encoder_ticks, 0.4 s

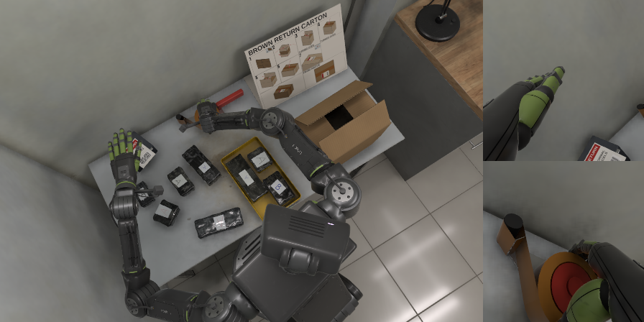R joints 77 13 -119 48 58 -48 90, 665 -182 37, 0 0 -100, 89 -46 0, 96, tips 15 -12 123, 21 118 116, 4 114 121, -13 111 119, -28 102 104. L joints 48 35 -34 102 47 -56 11, 609 133 309, 40 -24 -89, -77 44 -46, 28, tips 56 -104 75, 26 -140 101, 5 -154 102, -18 -145 97, -40 -123 86. Torso joints 455. Base. Camera 52 68 1482, 25 -15 -96, -69 -72 -6
2927,2198,695,2591,2703,1504,3067,96,15,-12,123,21,118,116,4,114,121,-13,111,119,-28,102,104,2594,2451,1659,3204,2583,1411,2178,28,56,-104,75,26,-140,101,5,-154,102,-18,-145,97,-40,-123,86,455,0,0,2048

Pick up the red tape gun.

2929,2199,696,2592,2703,1502,3067,85,16,27,125,20,99,123,4,103,123,-12,105,121,-28,109,100,2594,2451,1659,3203,2583,1412,2178,28,56,-104,75,27,-144,96,4,-153,102,-18,-145,97,-39,-122,86,455,0,0,2048
